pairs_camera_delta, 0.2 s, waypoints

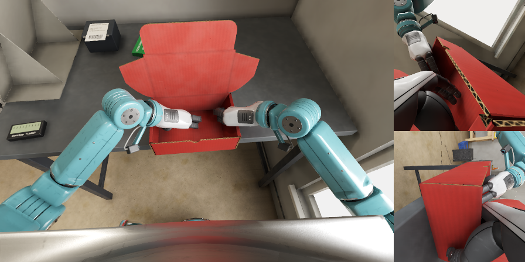R 103 -57 588, -6 -26 96, -100 7 -4, 19, tips 16 34 123, 21 70 125, 4 67 125. L -51 -15 590, 0 13 99, -100 8 -1, 72, tips 12 -4 124, 20 -93 125, 4 -88 125. Base. Camera 1368, 0 -51 -86

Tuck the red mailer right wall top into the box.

R: position x=+1 y=-4 z=-2 rotation rx=+0.2 ry=+0.1 rz=+0.0 grip=-16 thumb thumb_x=+0 thumb_y=+10 thumb_z=-3 index index_x=+0 index_y=-13 index_z=-3 middle middle_x=+0 middle_y=-5 middle_z=-1 | L: position x=-3 y=+4 z=+11 rotation rx=-0.6 ry=-0.7 rz=+0.3 grip=-15 thumb thumb_x=+3 thumb_y=-3 thumb_z=+0 index index_x=+1 index_y=+5 index_z=+0 middle middle_x=+0 middle_y=-1 middle_z=+0 | base forward=+0 left=+0 turn_left=+0.0
